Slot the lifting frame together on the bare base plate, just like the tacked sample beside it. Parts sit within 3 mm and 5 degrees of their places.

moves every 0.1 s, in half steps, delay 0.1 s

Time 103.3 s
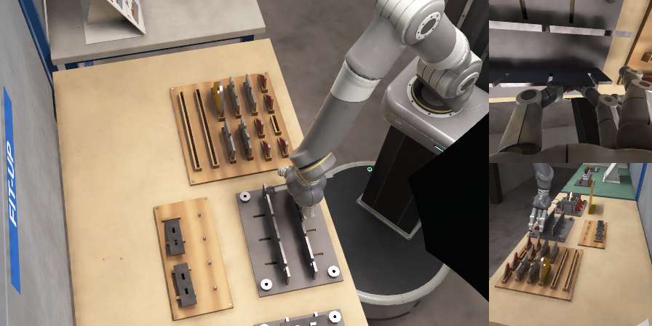C558 R550856441502599514478487597000t500488674i530595676m500510677r470595676e583699458

Rt500513494m500478489
R500502500t500502499m500496499
R500500500t500499500m500501500
R500496500t500498500m500502500
R500484500t500497500m500503500
R501468502t500496500m500503500
R501448504
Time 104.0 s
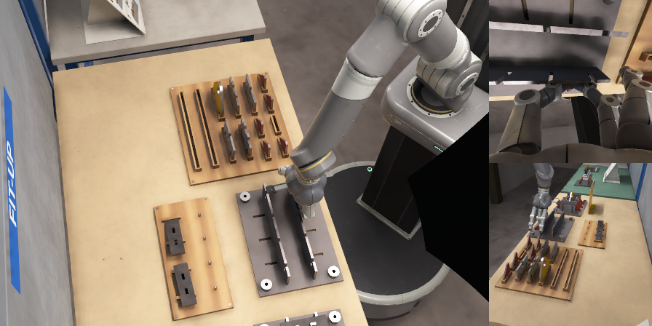C558 R550853441502599514478487597006t500484675i530595676m500514678r470595676e584698459

R499438508499496498500i500505497m500503500r500505497
R493448528500484500500t500498501i500516491r500515492
R488466551500472500500t500498501i500519489m500502500r500520488
R485476571500462500500t500498501i500519488m500502500r500517489
R484482582500456500500i500514490r500513491
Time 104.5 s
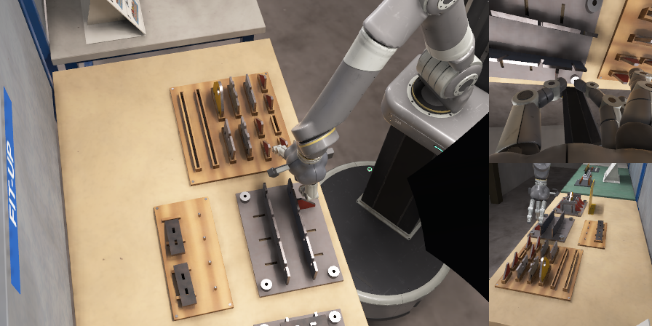C558 R548840450500599513463488592013t500481675i530611667m500517678r470611667e593690468

R481486589500452500500i500510492r500509494
R481490589498452501500t500499500i500506495r500507495
R481492589500452503500r500504497
R480494590501452502500i500502498r500502498
R481494589500452500500e507494552
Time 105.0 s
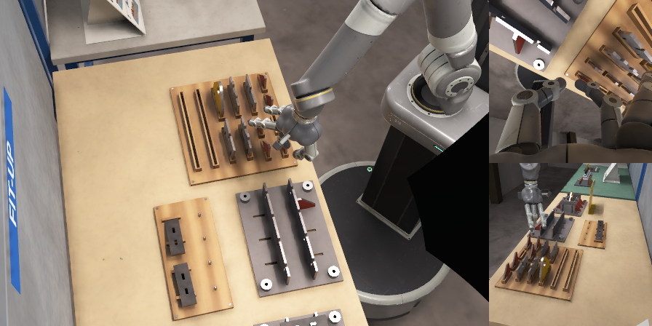C558 R543837474493599510426488566015t500480676i530624658m500518678r470624658e598685482

R481496589498452501500
R481498592498452501500r500503497
R482498586500454500500
R483500580501456502500
R483502580498456501500
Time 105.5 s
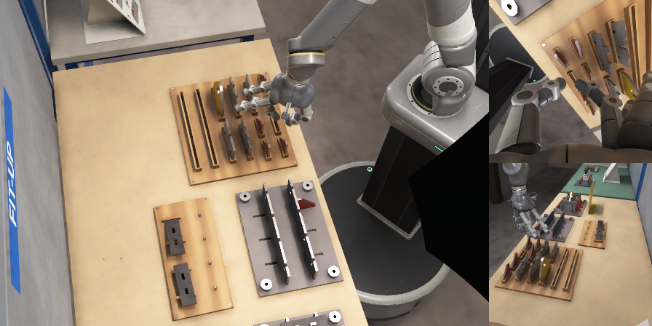C558 R537836498489599505404488527015t500480676i530624657m500518678r470622659e599685496

R482504583498456501500
R481508584500456500500
R483512578500458500500
R486518568500462500500
R490532550500474500500
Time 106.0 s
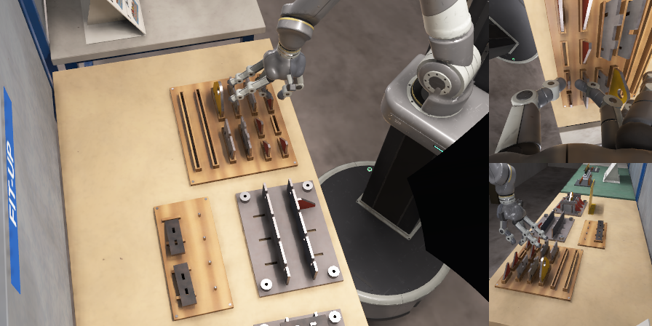C558 R533839520488599499402488486015t500480676i530624657m500518678r470622659e597688512

R494552525500488500500
R498556507500496500500
R498544501
R500528500
R502516499
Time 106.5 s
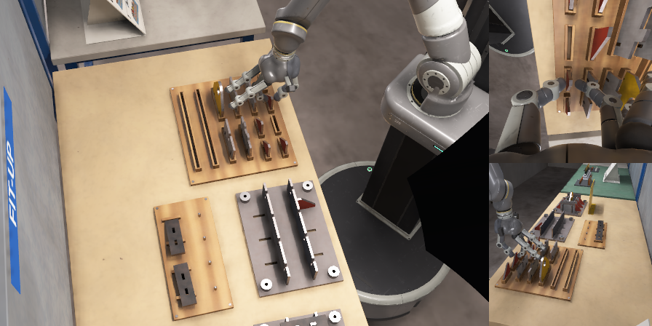C558 R531851525489599497403488477015t500480676i530624657m500518678r470622659e587695522

R502508499
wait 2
R500500500
hold
Rt500505500m500496500r500503498
R500502500
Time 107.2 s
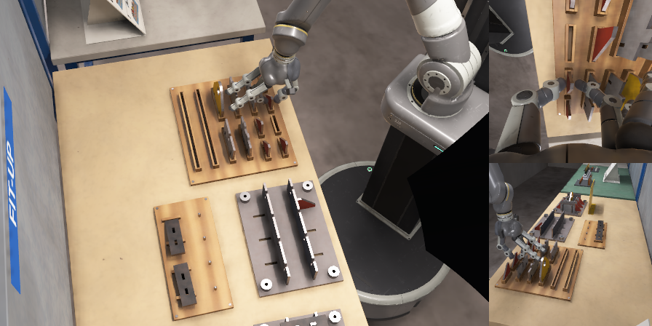C558 R531853525488599497403488477015t500480676i530624657m500518678r470622659e585697522

Rm500496500
Rt500505500m500496500
Rt500505500m500496500
Rm500496500
Rt500503499m500494498
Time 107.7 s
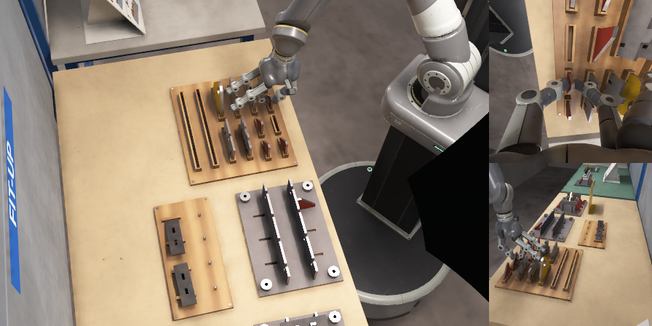C558 R531853525488599497403488477003t500486676i530624657m500513678r470624657e585697522

Rt500512494i500495505m500480490r500495505
R500494500t500521489i500493506m500468482r500493506
R500484500t500523487i500493506m500465479r500493506
R500466497t500523487i500492506m500465479r500490508
R500446493500498500500t500523488i500492506r500493505
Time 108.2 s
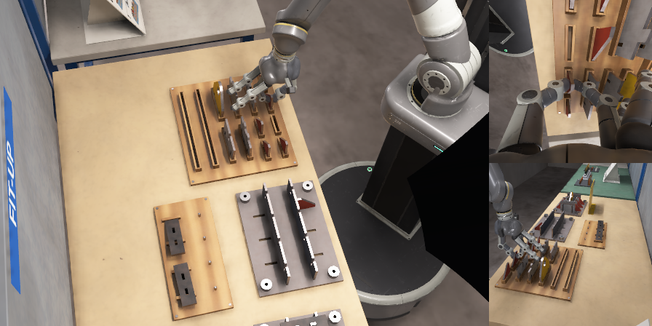C558 R531851525488599497403488477000t500488675i530618663m500511677r470615665e586696522

R498438477500488500500i500492506
R495442454500476500500i500492505r500498502e543474481
R491452432500466500500i500492505
R490464420500460500500i500493504r500501499
R489472411500456500500i500492504r500499501
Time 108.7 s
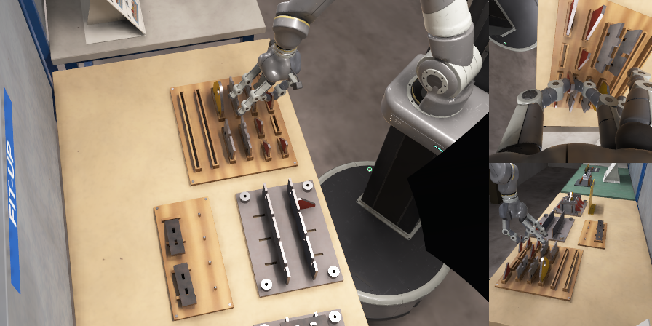C558 R530836513488599495410488458000t500488675i530606671m500511677r470608670e597689516

R489476411500456500500r500496502
R489480411498456501500i500495503r500497502
R490484410498456501500i500495502
R489486408500456500500r500498501
R487488410500454500500r500499500
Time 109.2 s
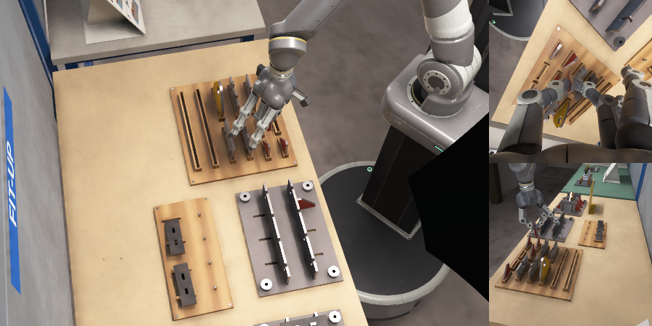C558 R527830488491599492436488424000t500488675i530597676m500511677r470605672e597687510

R487492410498454501500
R489496411498456501500i500499500r500498501
R487498410498456501500r500496502e460520500
R487502410498454501500e454522499
R490508410498454501500
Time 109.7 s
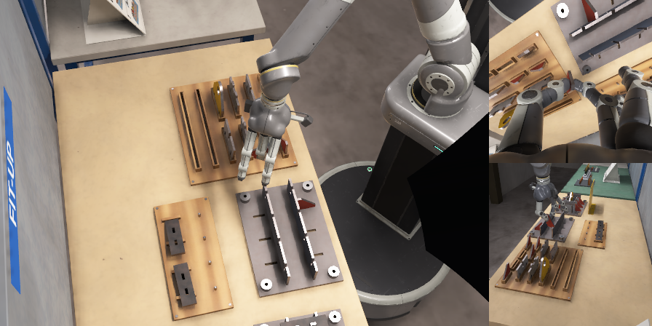C558 R524829463495599488475487404000t500488675i530594676m500511677r470601674e589690508

R489512408498456501500r500497501
R490522413498458501500
R489536421498462501500r500497501
R492548439498470501500r500497501
R496556461498480501500
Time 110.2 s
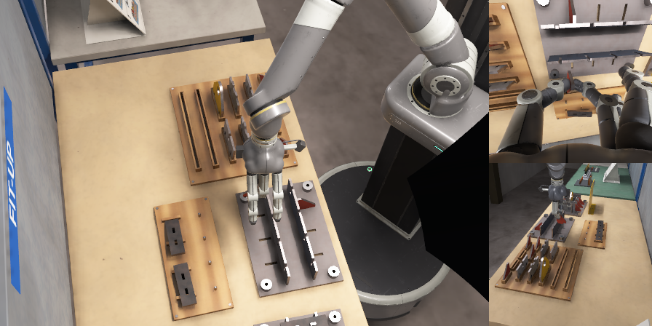C558 R521836439500599487515487402000t500488675i530594676m500511677r470597675e573699502

R500552483498490501500
R499538496
R500524503
R501514502
R501508502
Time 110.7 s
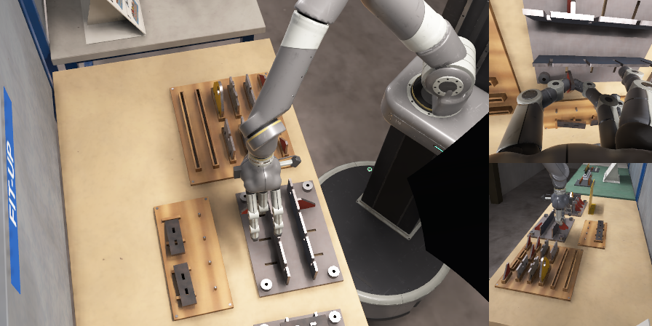C558 R520847436501599486521486403000t500488675i530594676m500511677r470595676e563707499

hold
R500500500
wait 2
R503500500
R506502501
R507504502501500502500
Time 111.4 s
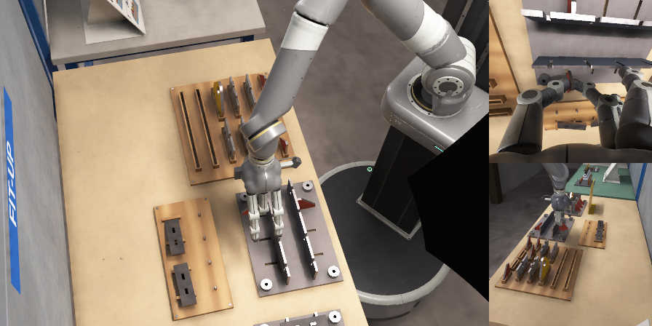C558 R521848436501599486521486403000t500488675i530594676m500511677r470595676e563708498

R507506502
R508506501
R508506501
R507506502
R507506502
